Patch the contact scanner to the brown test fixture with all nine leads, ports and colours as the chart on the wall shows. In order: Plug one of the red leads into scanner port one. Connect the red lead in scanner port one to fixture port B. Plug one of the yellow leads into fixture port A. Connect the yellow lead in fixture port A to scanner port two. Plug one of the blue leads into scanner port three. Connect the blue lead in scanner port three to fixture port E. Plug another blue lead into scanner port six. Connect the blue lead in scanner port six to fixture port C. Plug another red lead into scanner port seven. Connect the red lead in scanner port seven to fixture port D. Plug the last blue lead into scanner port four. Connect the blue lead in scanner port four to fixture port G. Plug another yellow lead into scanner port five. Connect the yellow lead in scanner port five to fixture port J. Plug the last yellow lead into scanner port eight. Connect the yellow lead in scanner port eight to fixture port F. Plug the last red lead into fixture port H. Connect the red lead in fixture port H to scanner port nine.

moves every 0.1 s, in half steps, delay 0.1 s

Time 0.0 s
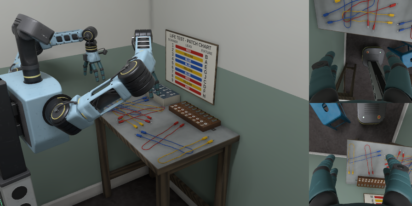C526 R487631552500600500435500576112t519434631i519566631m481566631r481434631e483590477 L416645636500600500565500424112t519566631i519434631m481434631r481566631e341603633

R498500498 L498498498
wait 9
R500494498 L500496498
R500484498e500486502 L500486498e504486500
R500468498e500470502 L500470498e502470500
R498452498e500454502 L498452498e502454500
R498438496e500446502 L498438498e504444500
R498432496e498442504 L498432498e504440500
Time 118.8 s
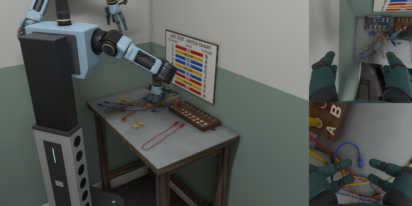C526 R499704664496600502454500411031t519477609i519523609m481523609r481477609e509626590 L444591696509596527559517421112t519566631i519434631m481434631r481566631e365532661

R498498500
hold
R500512500500498500500t500505499i500495500m500495500r500505500
R504536500500490498500
R506556500500484498500t500505500
R508562500500482498500t500505500i500495500m500495500r500505500
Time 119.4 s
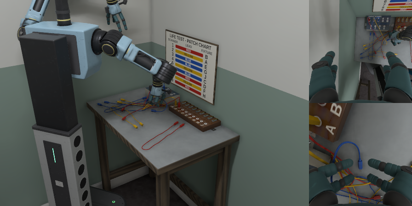C526 R499706664496600502456500410024t519480609i519520609m481520609r481480609e509627590 L444591696509596527559517421112t519566631i519434631m481434631r481566631e365532661

R506554500500486498500t500505500i500495500m500495500r500505500
R504540500t500505500i500495500m500495500
R500524498t500505500i500495500m500495500r500505500
Rt500505500i500495500m500495500r500505500
R498504498t500505500i500495500m500501500r500505500
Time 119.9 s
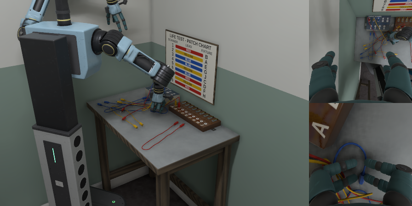C526 R501717664496600501464500407011t519487609i519514609m481514609r481486609e506631593 L444591696509596527559517421112t519566631i519434631m481434631r481566631e365532661

R498502500t500505500i500495500r500505500
Rt500505500i500495500r500505500
Rt500505500i500495500r500505500
Rt500505500i500495500r500499500
Rt500505500i500495500
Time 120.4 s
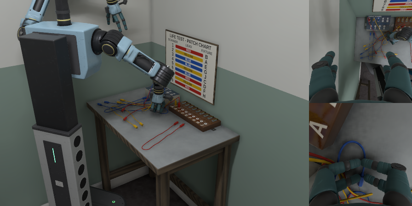C526 R501717664496600501464500407000t519494609i519508609m481515609r481493609e506631593 L444591696509596527559517421112t519566631i519434631m481434631r481566631e365532661

Rt500505499i500494499
hold
Ri500493498
Rt500507494i500491493m500493496r500507496
R498496498t500511489i500485485m500486490r500514489
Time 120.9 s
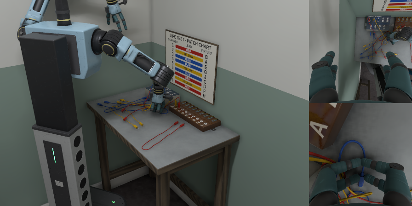C526 R501717664497600501464500407000t519496611i519507611m481515609r481491609e506631593 L444591696509596527559517421112t519566631i519434631m481434631r481566631e365532661

R498486498t500514485i500480479m500482485r500517484
R498470498t500513487i500481480m500483486r500515486
R498454500i500481481
R498454500t500513489
hold
